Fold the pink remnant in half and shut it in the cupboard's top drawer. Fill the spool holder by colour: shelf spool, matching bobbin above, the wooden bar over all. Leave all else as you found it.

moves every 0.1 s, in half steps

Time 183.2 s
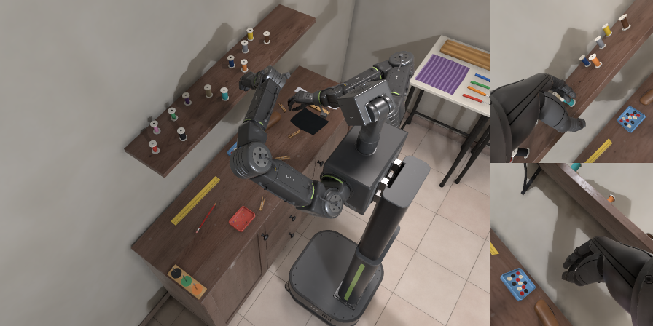C557 R525831537453587515417450526004t512531605i520547605m505548605r491534556l482533550e635793552 L484766505488598515562520424041t512487605i520434606m505434605r492466555l482467550e485734405

L508494621507498506500e533496615
L508492621507496506500e538502616
L509492619507496506500e540512616
L509494619509498506500e544522617
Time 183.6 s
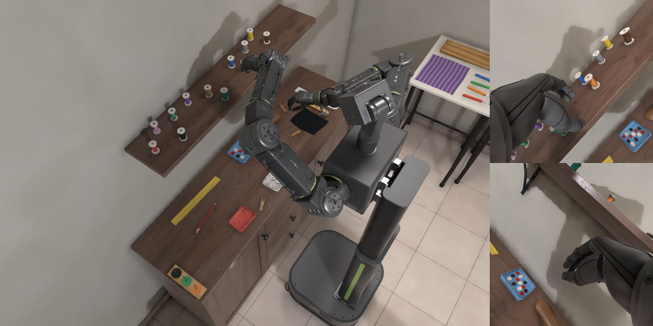C557 R525831537453587515417450526004t512531605i520547605m505548605r491534556l482533550e635793552 L485765527485597517563523426041t512487605i520434606m505434605r492466555l482467550e491734424

L505496620509498504500e549532616
L491504615507498504500e541550612
L476514603507498504500e528570607
L463522578e513576585
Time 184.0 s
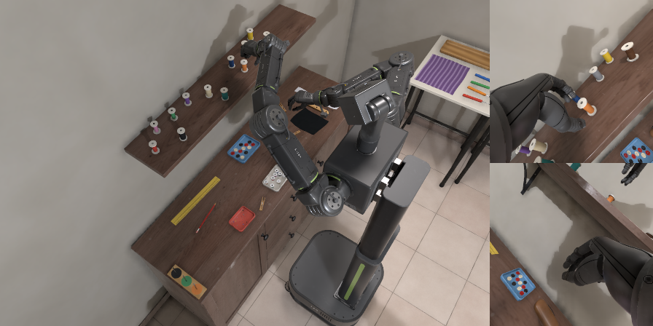C557 R525832537453587515417450526004t512531605i520547605m505548605r491534556l482533550e635793552 L484766546483597520563526427041t512487605i520434606m505434605r492466555l482467550e498741443

L459524550e502568560
L468518523
hold
L497502497501500502500
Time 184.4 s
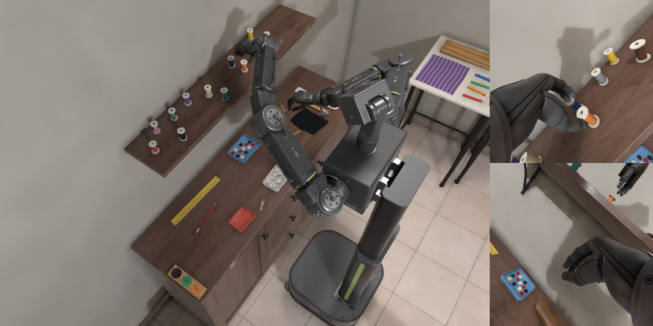C557 R525831537453587515417450526004t512531605i520547605m505548605r491534556l482533550e635793552 L479769551483596521563527427041t512487605i520434606m505434605r492466555l482467550e498750450

hold
hold
hold
hold
